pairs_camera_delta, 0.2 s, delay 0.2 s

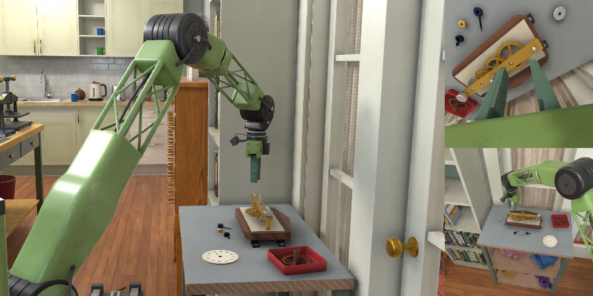R 108 109 1674, -2 99 16, 26 -15 95, 35. Base. Camera 526, 1 -99 -16

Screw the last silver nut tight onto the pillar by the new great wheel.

position x=-12 y=+25 z=+93 rotation rx=+0.7 ry=-15.5 rz=-2.7 | base forward=+0 left=+0 turn_left=+0.0
